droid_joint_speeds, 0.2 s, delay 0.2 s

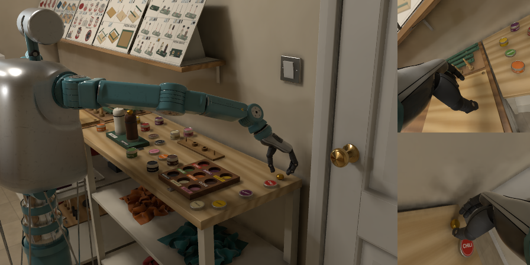R joints 95 64 -116 41 78 -46 61, 503 -739 38, 0 0 -100, 36 -93 0, 38, tips 15 20 124, 24 73 125, 7 73 125. L joints 6 65 24 128 65 -87 33, 428 400 174, 1 -10 -100, -99 -10 0, 43, tips 15 -7 125, 15 -86 125, 6 -44 74. Torso joints 266. Base. Camera -679 -1354 656, 73 60 -34, 63 -78 -4

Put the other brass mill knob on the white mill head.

[-0.03, -0.01, 0.00, -0.01, 0.01, 0.02, 0.01, 0.72, -0.003, -0.003, -0.001, 0.000, -0.006, -0.003, -0.003, -0.009, -0.003, 0.00, 0.00, -0.01, 0.00, 0.00, 0.00, 0.00, 0.55, 0.000, 0.000, 0.000, 0.000, 0.000, 0.000, 0.000, 0.000, 0.000, 0.000, 0.000, 0.000, 0.00]
